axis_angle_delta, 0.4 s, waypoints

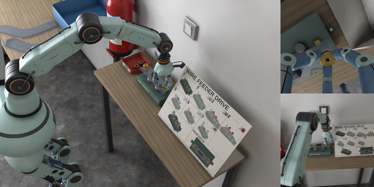R 607 -171 120, 4 -11 -99, -83 -56 3, 21, tips 0 -18 145, 16 10 147, -16 9 146. Base. Camera -75 -1178 1361, 32 60 -73, 88 -47 1

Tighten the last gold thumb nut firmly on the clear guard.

position: 0.0 0.0 0.1; rotation: -0.05 0.10 0.99 25.4; gripper: 2.9; thumb: 0.0 -0.4 0.0; index: 0.3 0.2 0.0; middle: -0.4 0.2 0.0
base: 0.0 0.0 0.0
